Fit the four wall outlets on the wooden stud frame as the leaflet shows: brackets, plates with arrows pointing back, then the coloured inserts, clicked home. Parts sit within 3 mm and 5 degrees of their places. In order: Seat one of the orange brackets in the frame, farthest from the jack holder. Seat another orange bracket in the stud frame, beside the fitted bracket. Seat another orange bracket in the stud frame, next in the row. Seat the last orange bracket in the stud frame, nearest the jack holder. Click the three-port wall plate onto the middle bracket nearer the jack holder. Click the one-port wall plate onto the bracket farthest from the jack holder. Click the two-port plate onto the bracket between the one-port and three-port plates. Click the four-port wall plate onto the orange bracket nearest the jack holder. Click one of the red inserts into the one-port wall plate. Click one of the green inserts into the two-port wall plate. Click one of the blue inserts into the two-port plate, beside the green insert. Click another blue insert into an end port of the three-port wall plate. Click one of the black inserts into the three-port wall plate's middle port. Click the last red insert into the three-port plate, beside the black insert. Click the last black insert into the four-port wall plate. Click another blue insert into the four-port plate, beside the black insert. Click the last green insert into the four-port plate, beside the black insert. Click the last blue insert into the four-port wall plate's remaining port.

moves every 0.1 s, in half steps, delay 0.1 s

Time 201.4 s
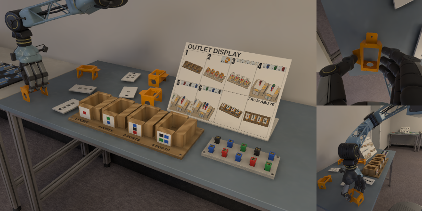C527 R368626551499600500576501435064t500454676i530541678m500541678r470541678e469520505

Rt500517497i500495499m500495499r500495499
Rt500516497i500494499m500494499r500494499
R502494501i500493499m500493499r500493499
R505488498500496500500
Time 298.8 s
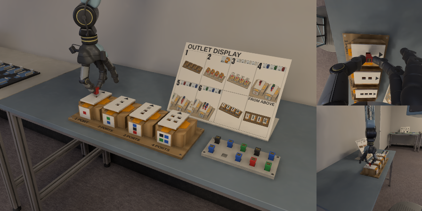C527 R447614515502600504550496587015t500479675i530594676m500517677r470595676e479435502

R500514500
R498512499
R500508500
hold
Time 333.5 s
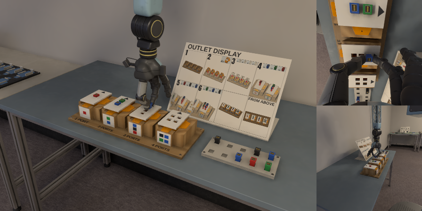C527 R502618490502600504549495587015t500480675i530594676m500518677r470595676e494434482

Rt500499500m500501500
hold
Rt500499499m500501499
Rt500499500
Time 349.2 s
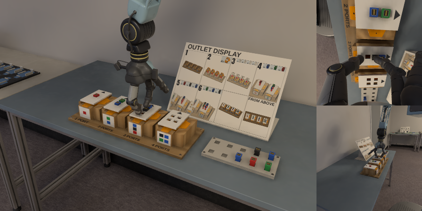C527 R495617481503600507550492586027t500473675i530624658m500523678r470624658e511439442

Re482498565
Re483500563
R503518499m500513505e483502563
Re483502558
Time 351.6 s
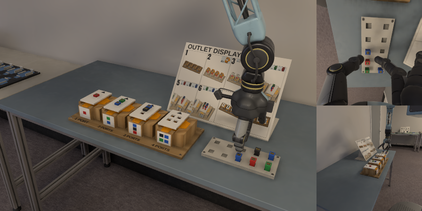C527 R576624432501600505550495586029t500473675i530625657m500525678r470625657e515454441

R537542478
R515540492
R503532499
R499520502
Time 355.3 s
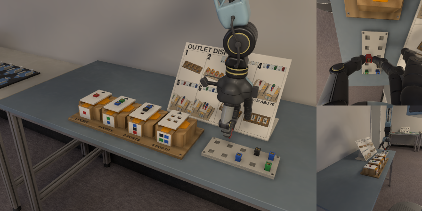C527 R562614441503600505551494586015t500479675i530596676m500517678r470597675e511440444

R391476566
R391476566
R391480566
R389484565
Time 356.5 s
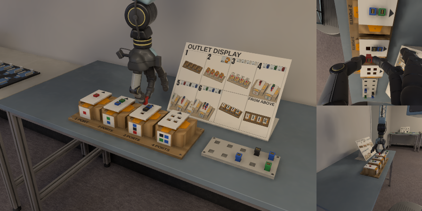C527 R497606479503600504551495586015t500479675i530595676m500517678r470595676e500423461

R499500502
hold
hold
hold
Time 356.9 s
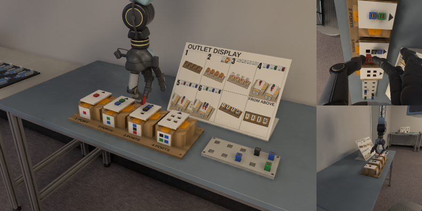C527 R496607480503600505551495586015t500479675i530595676m500517678r470595676e500423461

R500518500
R497534501
R499538502
R500532500
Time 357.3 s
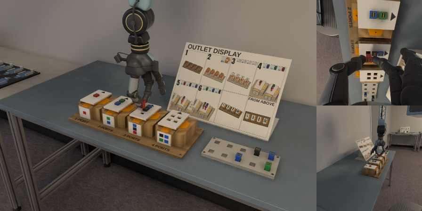C527 R495612480502600505550495586015t500479675i530595676m500517678r470595676e502427461

R498524499
R498516499
R502508501
R500506500
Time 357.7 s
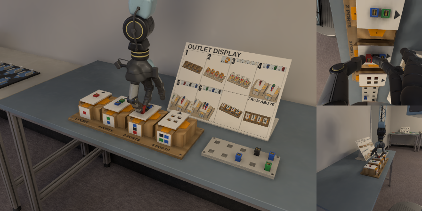C527 R495616480502600505550495586015t500479675i530595676m500517678r470595676e504433460

hold
hold
hold
Rt500507498m500490497
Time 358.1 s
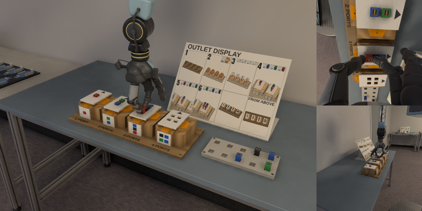C527 R495617480502600505550495586015t500479675i530595676m500517678r470595676e505434460

Rt500502499m500497499
Rt500499500m500500499
Rm500500499
Rt500499500m500501500
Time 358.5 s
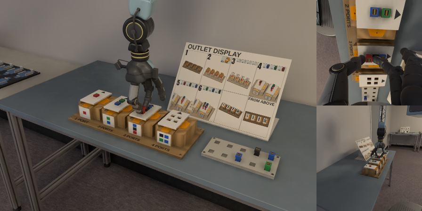C527 R495617480502600505550495586017t500478676i530595676m500518678r470595676e505434460

Rt500499500
Rt500497500m500502500
hold
Ri500504498m500502500r500504498
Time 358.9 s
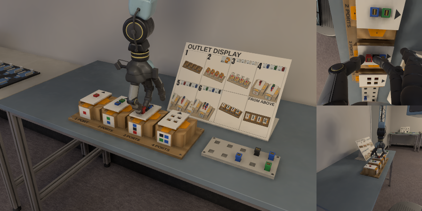C527 R495617480502600505550495586021t500476676i530595676m500520678r470595676e505434460

Rt500500501i500516491m500502500r500516492
Rt500501500i500520488m500502500r500517491
Rt500501500i500516490r500516490
Rt500500499i500513490r500513491
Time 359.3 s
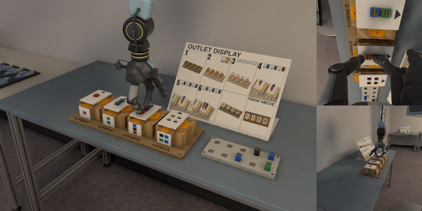C527 R495617480502600505550495586024t500475676i530611667m500522678r470610669e505434460

Rt500499500i500510492r500512491
Rt500499500i500508494r500508493
Rt500498500m500502500r500504496
R499494497i500502499r500503497
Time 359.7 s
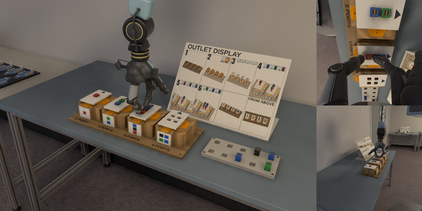C527 R495617480502600505550495586025t500475676i530624658m500523678r470621660e505434460

R497488492m500502500r500503497
R488492479r500503497
R481500471r500503497
R486510478i500502498r500503497
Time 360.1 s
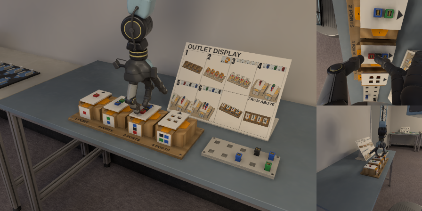C527 R494615477502600505551495586028t500473676i530623659m500525678r470619662e505433458

R495516491r500503497
R498518499r500503497
R499516502r500507494
R498516499i500503497m500501502
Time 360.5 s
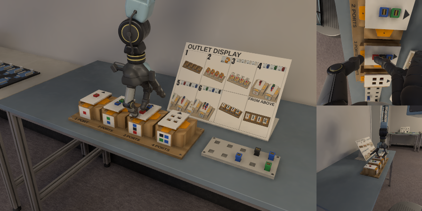C527 R493617475503600505551494586027t500473676i530623659m500524676r470617663e507435454

Rm500502503r500507493
Rr500503497
Rm500504504r500502498
Rr500503498
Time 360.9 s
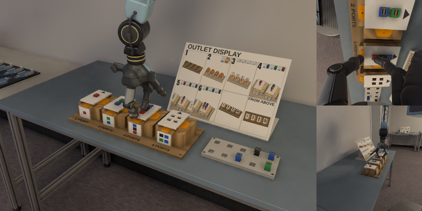C527 R493618475503600506550493586026t500473676i530622659m500523676r470622659e508436452

R498506499m500504504r500504496e498504508
R499498497m500505504r500502498e495494511
R512488494497510501500m500505504e492482512
R527480491497524501500m500505503e492474503
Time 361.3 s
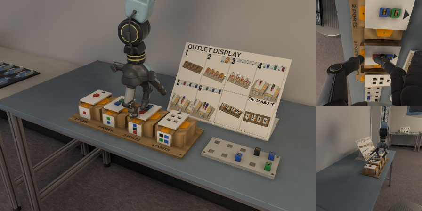C527 R493617475503600505551494586029t500473676i530622659m500525679r470625657e508435451

R550480484499546502500m500500499e494474490
R569488475500564500500m500497498e498482486
R585496470500578500500e500490487
R591500468500584500500m500499499e497496505
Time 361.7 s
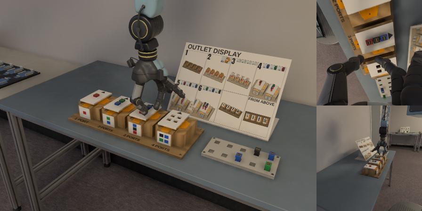C527 R505614471504600504580494560029t500473676i530622659m500526679r470625657e507431449

R581502470500574500500e492498525
R566502478500560500500e486500549
R559504479498554499500e477506576
R558504481498554499500e470514596
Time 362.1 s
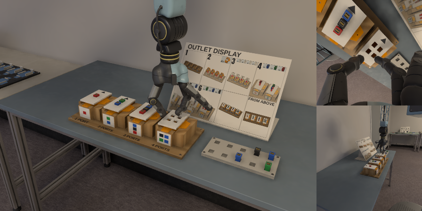C527 R522614465505600501599495511029t500473676i530622659m500525678r470625657e505430455

R560502480498554499500e468522595
R560502480498554499500e470532586
R562504476498558499500e475544577
R568508477499562497500e479554567
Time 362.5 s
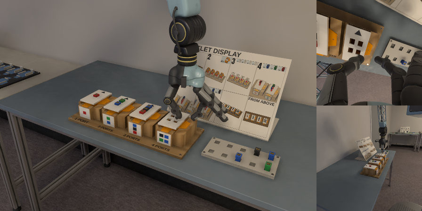C527 R534615460504600499595496469029t500473676i530622659m500525678r470625657e499435475

R571510476499564497500e481560559
R572510474499566497500
R572512474499566497500
R572512474501566498500
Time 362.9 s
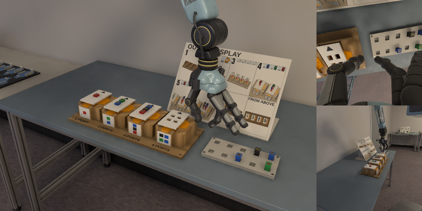C527 R550617455503600496569495428029t500473676i530622659m500525678r470625657e495448487

R572514475501566498500
R573514473498566499500e505570503
R572514475498564499500e510570494
R573512477501564498500e515566483
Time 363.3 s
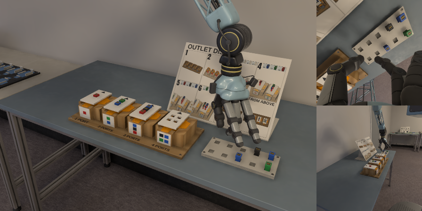C527 R565620449500600495526495404029t500473676i530622659m500525678r470625657e496463489

R573512473501566498500
R571516472499566497500
R571520476499566497500
R564526477501558498500
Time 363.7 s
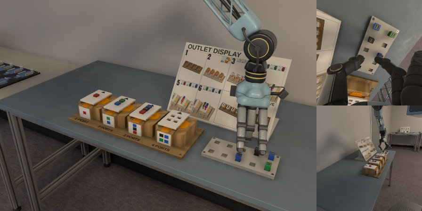C527 R581623444498600494477494403029t500473676i530622659m500525678r470625657e500478483

R549536481501544498500
R530540488502528496500
R512540497502512496500
R504530500e497530492
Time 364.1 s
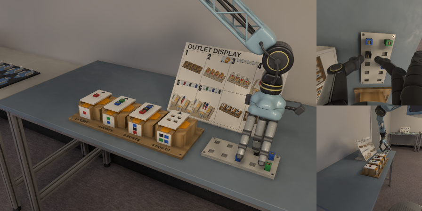C527 R590630441497600495450494414029t500473676i530622659m500525678r470625657e504492473

R498520499e496518500
R500508500
hold
hold
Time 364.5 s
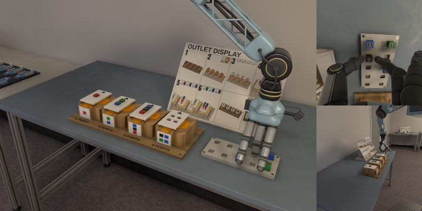C527 R590634441497600496450495414029t500473676i530622659m500525678r470625657e504496471

hold
R499502502
hold
R498502499
hold
